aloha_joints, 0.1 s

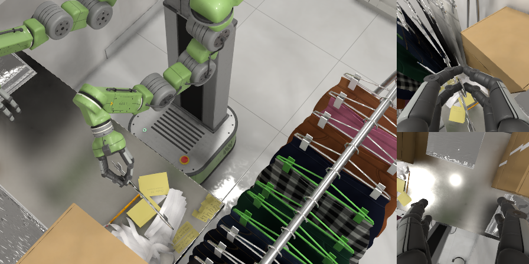R joints 5 50 57 12 68 -148 132, 672 -213 354, 9 12 -99, 30 -95 -9, 126, tips 18 -74 147, 18 74 147, -18 74 147, -18 -74 147. L joints -8 20 65 54 71 147 -120, 611 300 426, 31 67 -67, 82 -55 -16, 0, tips 18 7 146, 18 -6 146, -18 -7 145, -18 7 145. Torso joints 685. Camera 944 830 1905, -36 -28 -89, -63 78 1
[-0.146, 0.356, 1.141, 0.947, 1.239, 2.562, -2.097, 0.00, 0.018, 0.007, 0.146, 0.018, -0.006, 0.146, -0.018, -0.007, 0.145, -0.018, 0.007, 0.145, 0.083, 0.864, 0.992, 0.202, 1.195, -2.585, 2.300, 1.00, 0.018, -0.074, 0.147, 0.018, 0.074, 0.147, -0.018, 0.074, 0.147, -0.018, -0.074, 0.147, 0.685]

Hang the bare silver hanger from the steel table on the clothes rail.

[-0.098, 0.451, 1.163, 0.906, 1.230, 2.546, -2.120, 0.00, 0.018, 0.004, 0.145, 0.018, -0.002, 0.145, -0.018, -0.007, 0.145, -0.018, 0.006, 0.145, 0.084, 0.864, 0.993, 0.201, 1.196, -2.586, 2.300, 1.00, 0.018, -0.074, 0.147, 0.018, 0.074, 0.147, -0.018, 0.074, 0.147, -0.018, -0.074, 0.147, 0.685]
